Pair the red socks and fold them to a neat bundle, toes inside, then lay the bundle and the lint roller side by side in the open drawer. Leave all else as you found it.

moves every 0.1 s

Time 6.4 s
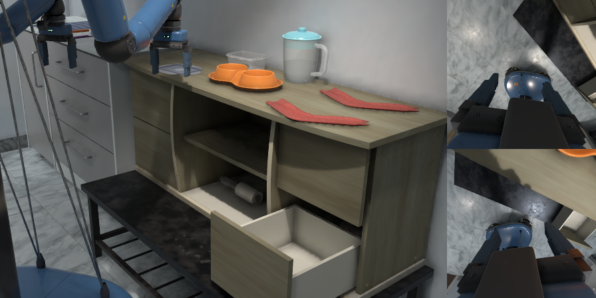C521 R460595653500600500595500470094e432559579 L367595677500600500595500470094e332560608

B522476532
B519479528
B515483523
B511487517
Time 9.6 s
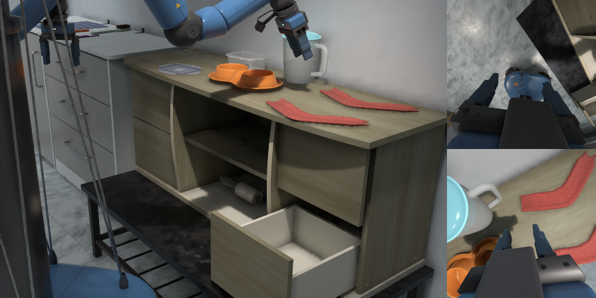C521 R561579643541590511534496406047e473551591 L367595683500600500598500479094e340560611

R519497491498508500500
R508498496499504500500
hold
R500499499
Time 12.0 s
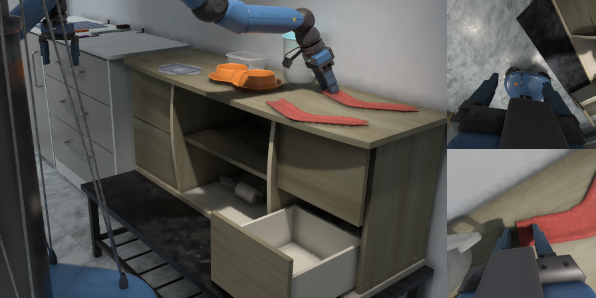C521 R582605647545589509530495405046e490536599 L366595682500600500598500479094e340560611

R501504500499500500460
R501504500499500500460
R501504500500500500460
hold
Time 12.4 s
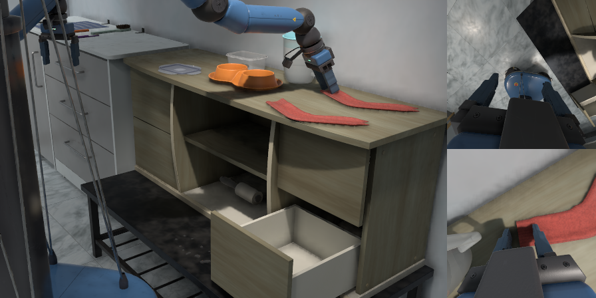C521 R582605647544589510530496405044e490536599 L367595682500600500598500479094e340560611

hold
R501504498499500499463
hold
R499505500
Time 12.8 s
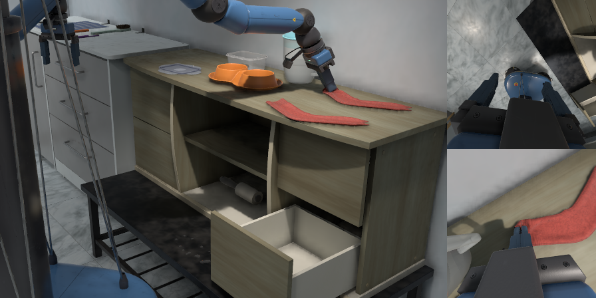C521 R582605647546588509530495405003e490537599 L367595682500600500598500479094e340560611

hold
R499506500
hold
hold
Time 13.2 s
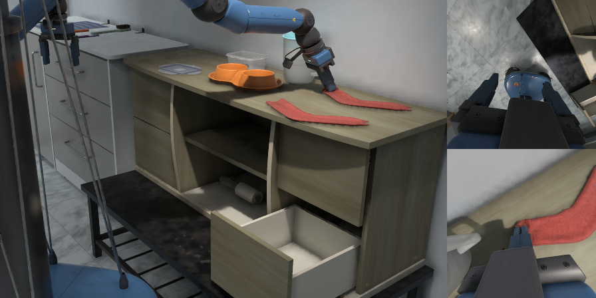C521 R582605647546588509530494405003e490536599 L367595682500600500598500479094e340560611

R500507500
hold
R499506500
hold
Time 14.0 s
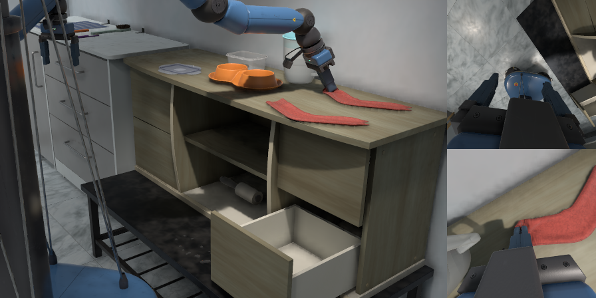C521 R582605646545589509530495405003e490537599 L367595682500600500598500479094e340560611

R503489489
R505481486502500501500
R508474482503500500500
R510469479502500500500
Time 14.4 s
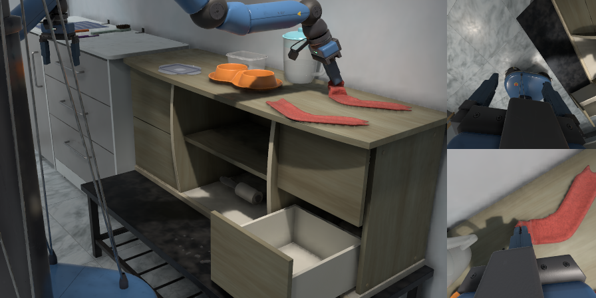C521 R585596640544589512530498405003e489540594 L367595683500600500598500479094e340560611

R512465475499499500500
R515462473496498499500
R518461472493498498500
R519460472492498498500
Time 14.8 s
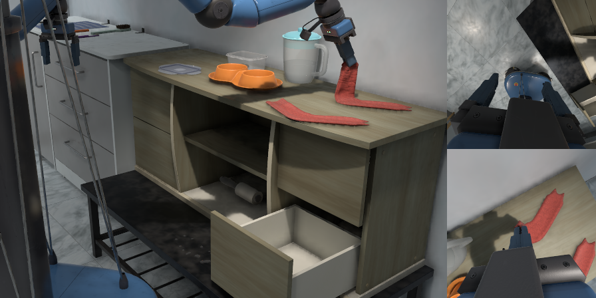C521 R592579628546589508533491406003e492539590 L367595683500600500598500479094e340560611

R520460472492498498500
R520461471492498497500
R520461471492498497500
R520462471492498498500
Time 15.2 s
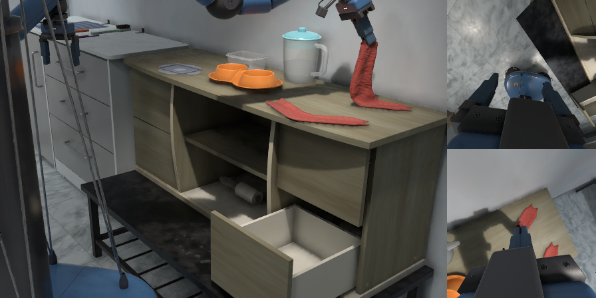C521 R601562615549587499535479409003e499533588 L367595683500600500598500479094e340560611

R519463472492498498500
R516465472492498498500
R511469473491498499500
R506472472491498499500
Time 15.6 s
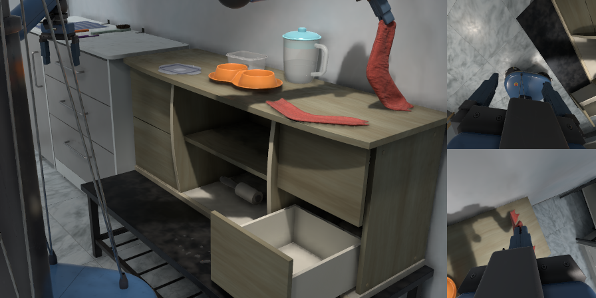C521 R607547603551586489538467414003e506526586 L367595682500600500598500479094e340560611

R501476473492498498500
R496481473492499498500
R490486473492499499500
R485490474491498500500
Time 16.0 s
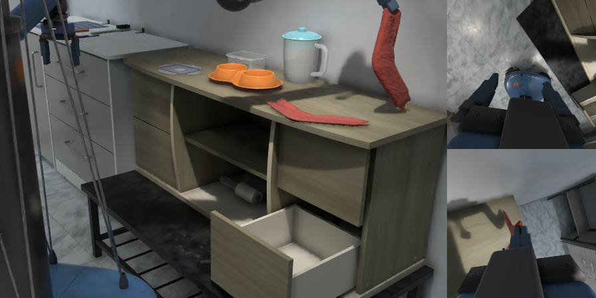C521 R604539591553583481539456419003e506528583 L367595682500600500598500479094e340560611

R481494474491498499500
R477497474492498499500
R475498474492498500500
R474498475491499500500
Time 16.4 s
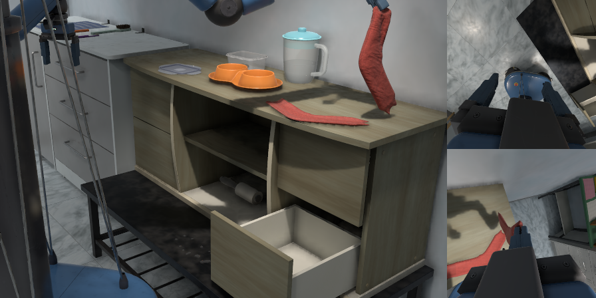C521 R594538579555579472541446427003e499536580 L367595683500600500598500479094e340560611

R473500475491499500500
R473500475491499500500
R476500477492499500500
R479500480493499500500
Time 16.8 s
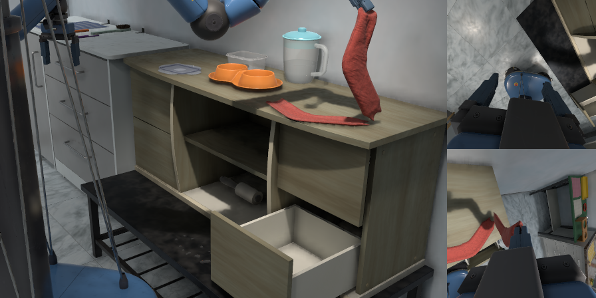C521 R583538569555575464543437435003e491544576 L367595683500600500598500479094e340560611

R483500483495499500500
R486500487496499501500
R489500490496499501500
R492500493497500500500
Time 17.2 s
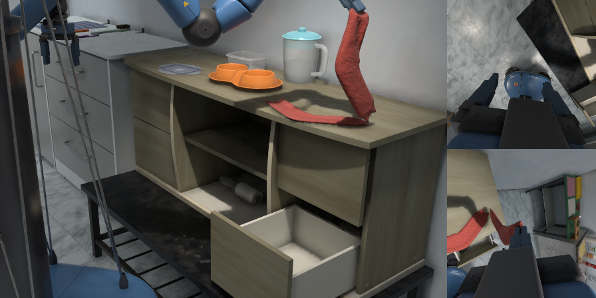C521 R577538563556573460544433440003e486548574 L367595682500600500598500479094e340560611

R496500496
hold
hold
hold
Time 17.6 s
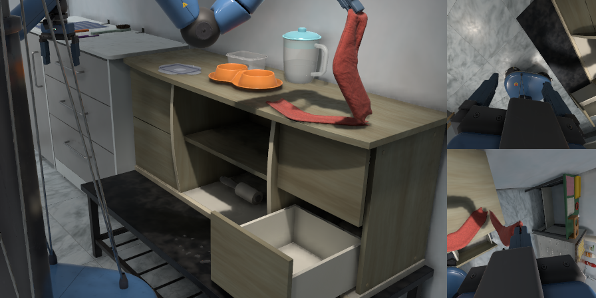C521 R576538563555573459544433440003e485548574 L367595683500600500598500479094e340560611

hold
R498504503
R495509506
R490515511501500500500
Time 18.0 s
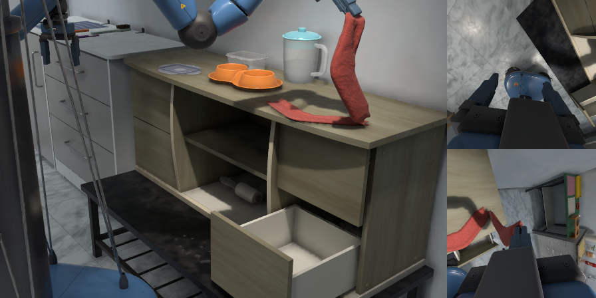C521 R575541565555573460543433440003e484549574 L367595682500600500598500479094e340560611

R486520515502500500500
R482523517504501499500
R478524519506502499500
R476523520507502499500
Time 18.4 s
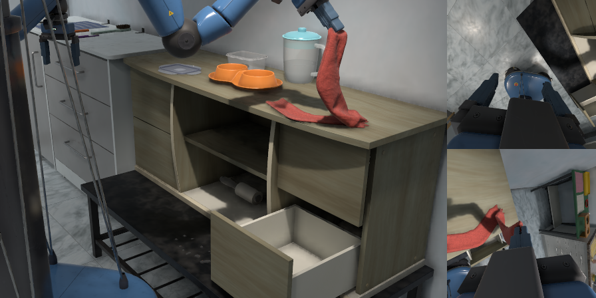C521 R566551573556575464541437434003e474555575 L367595683500600500598500479094e340560611

R476524520508502500500
R477525520508503500500
R479526521509503499500
R480528521509503500500
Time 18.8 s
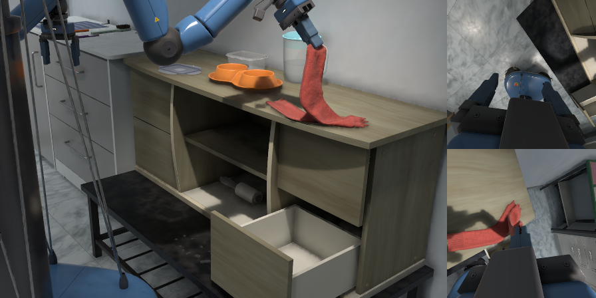C521 R556562582555578471538446425003e463559574 L367595683500600500598500479094e340560611

R482530521510503500500
R483531523510503500500
R484531523509503501500
R486531523507503502500
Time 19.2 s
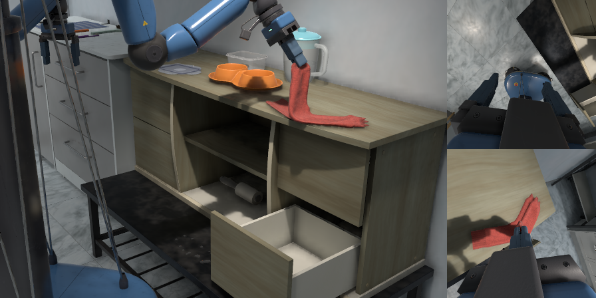C521 R549576592553582479534457416003e454562572 L367595682500600500598500479094e340560611

R487531524506502503500
R489531524504501503500
R489531523503501504500
R490529523503501504500
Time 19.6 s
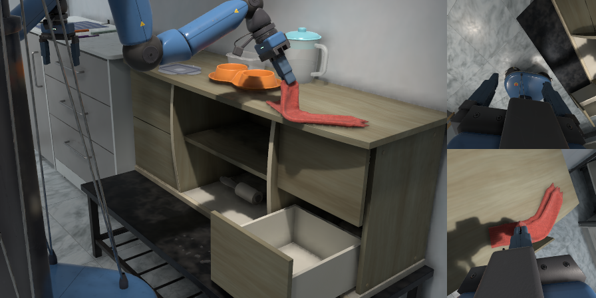C521 R544590602548586483534463413003e450562572 L367595683500600500598500479094e340560611

R491527521503501503500
R493523518501501502500
R493520515500501502500
R495514511500501502500
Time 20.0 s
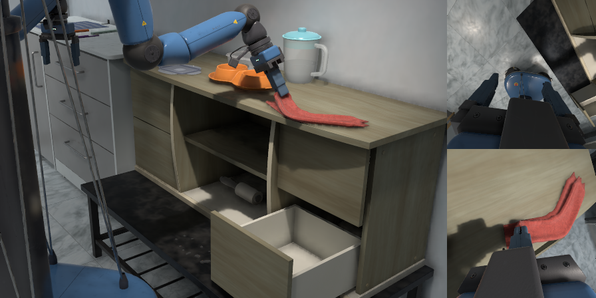C521 R541600610545588483534466412003e450562574 L367595683500600500598500479094e340560611

R497508507
hold
R500500501
hold
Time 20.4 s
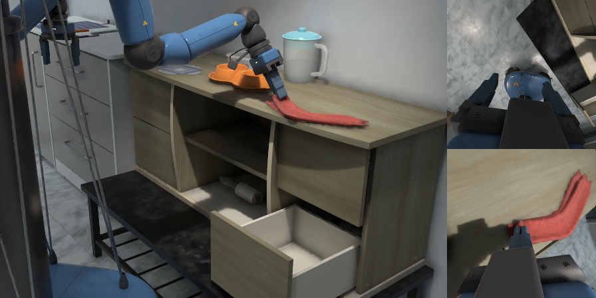C521 R541602611544588483534466412003e451562575 L367595682500600500598500479094e340560611

hold
hold
R500499501500500500510
R499499503500500500519
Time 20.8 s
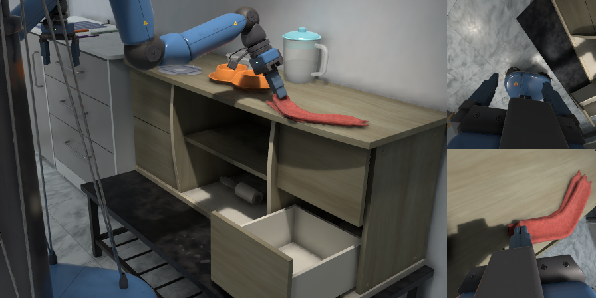C521 R540601612545588483534466412003e451562575 L367595683500600500598500479094e340560611

R497497507
R496494511500500500527
R495486513
R496479511500499501515
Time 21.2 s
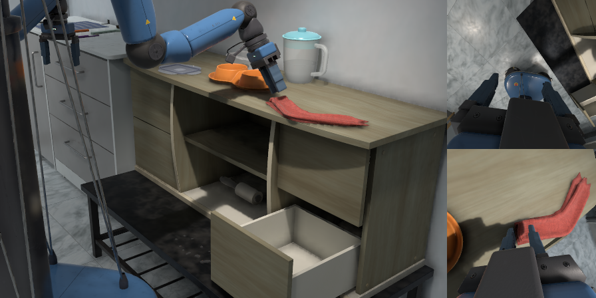C521 R539597617545588483534466412036e452562577 L367595683500600500598500479094e340560611

R504474499500496503500
R513473486501493505504
R522480472502489508500
R528489463502485510503
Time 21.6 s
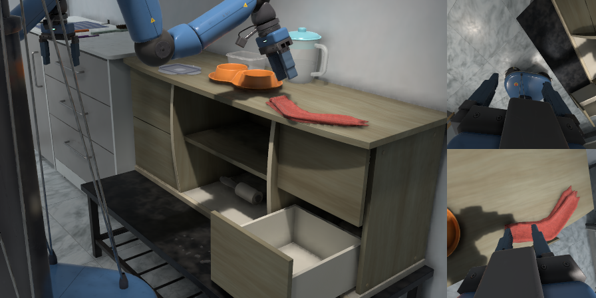C521 R546587609538592490549471418045e457560577 L367595683500600500598500479094e340560611

R531493459503484510500
R531493459503484510503
R530492460504483510500
R530492460505482509504
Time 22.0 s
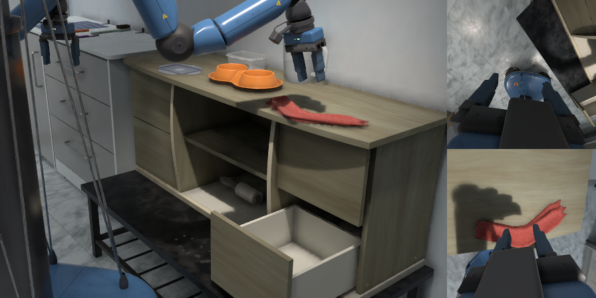C521 R559584591524597504572485432052e470557573 L367595683500600500598500479094e340560611

R530493460505483508500
R530492460505483508503
R530492460506483508500
R530492460507483507503
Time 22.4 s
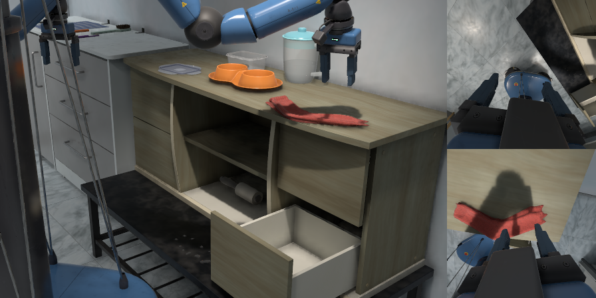C521 R573581573508598517588501453058e488547564 L367595683500600500598500479094e340560611

R529491461507483505500
R527492464506485504500
R519494473505489503500
R511496483503493502500
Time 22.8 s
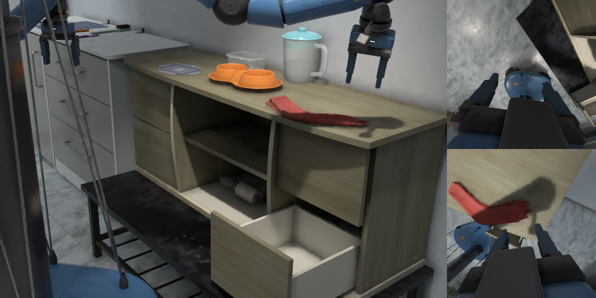C521 R583578559498596527595510472058e504532554 L367595682500600500598500479094e340560611

R505498493501497501500
R501499499500499500500
hold
hold
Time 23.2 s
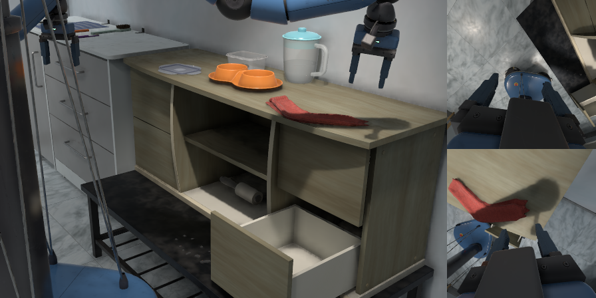C521 R584578558497596528596511474058e507529553 L367595683500600500598500479094e340560611

R501510504499500500503
R502522510498501500506
R503534516497501501500
R503543520495500501508
